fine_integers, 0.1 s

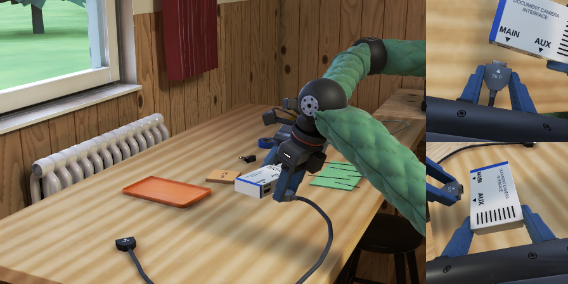R 492 619 109, 10 80 -59, 99 -12 0, 70. L 422 707 111, 37 -3 -93, -5 -100 1, 37. Camera -146 1664 539, 59 -76 -28, -79 -61 -2
49235,61885,10948,-17673,-15665,-9033,6974,42174,70658,11109,30670,-716,5904,3676

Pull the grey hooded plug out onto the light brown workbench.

49204,61880,10999,-17639,-15654,-9055,5987,41128,70765,11120,30674,-723,5872,49
